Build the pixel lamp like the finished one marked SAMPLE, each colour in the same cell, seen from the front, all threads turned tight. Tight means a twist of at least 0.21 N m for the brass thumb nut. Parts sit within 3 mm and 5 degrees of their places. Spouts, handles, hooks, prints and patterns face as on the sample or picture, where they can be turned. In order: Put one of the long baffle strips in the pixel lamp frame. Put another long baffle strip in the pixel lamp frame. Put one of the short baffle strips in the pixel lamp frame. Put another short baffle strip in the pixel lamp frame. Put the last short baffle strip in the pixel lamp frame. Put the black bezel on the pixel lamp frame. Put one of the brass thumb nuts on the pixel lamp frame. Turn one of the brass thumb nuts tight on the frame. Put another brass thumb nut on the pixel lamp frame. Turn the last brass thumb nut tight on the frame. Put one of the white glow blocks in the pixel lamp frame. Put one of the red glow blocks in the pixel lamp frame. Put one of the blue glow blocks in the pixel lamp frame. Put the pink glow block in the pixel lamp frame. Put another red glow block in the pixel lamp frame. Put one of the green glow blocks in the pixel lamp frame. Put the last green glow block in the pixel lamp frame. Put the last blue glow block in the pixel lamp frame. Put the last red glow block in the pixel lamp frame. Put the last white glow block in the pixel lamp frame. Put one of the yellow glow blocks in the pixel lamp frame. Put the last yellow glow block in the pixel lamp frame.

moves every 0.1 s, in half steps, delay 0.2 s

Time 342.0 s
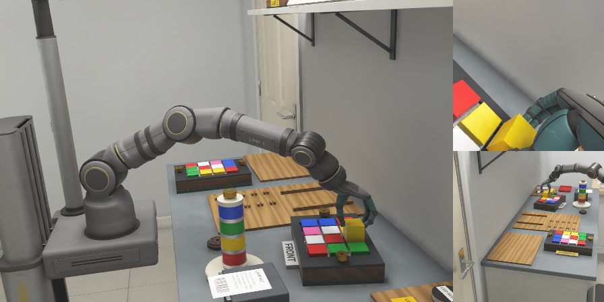C516 R567623502500600501600500496036t513512604i518561605m503561605e471564531

R500512500
hold
hold
hold
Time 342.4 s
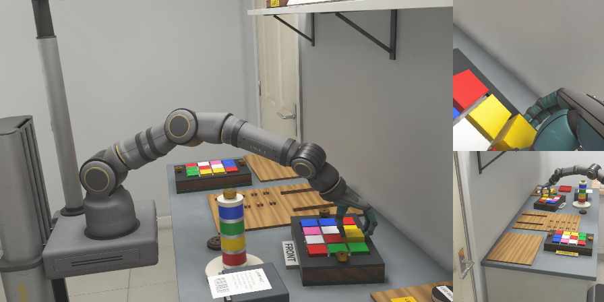C516 R568628502500600501600500496036t513512604i518561605m503561605e471566531

Rt500508499i500495499m500497499
R500496500t500501500i500499500m500499500
Rt500499500i500501500m500501500
R500492500t500499500i500502500m500502500
R500480500t500498500i500503500m500503500
R497462500t500498500i500503500m500503500
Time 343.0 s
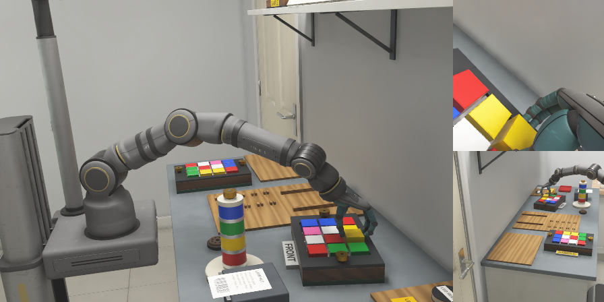C516 R568628502500600501600500496038t513511604i518561605m503562605e471566531

R487436501500498500500t500493500i500510500m500510500e487472511
R473416500500496500500t500494500i500510500
R444414498500494500500t500497500
R418428499500490500500
